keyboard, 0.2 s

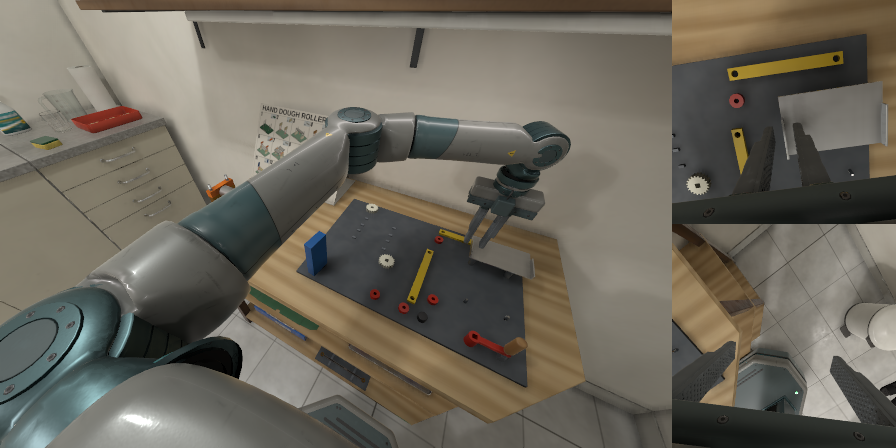R 557 361 9, 0 100 0, 29 0 -96, 128. L 367 445 395, -1 100 0, 87 1 -49, 25. Base. Head 29 44. Camera 546, 0 70 72, 100 0 0

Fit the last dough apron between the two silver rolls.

L> f8
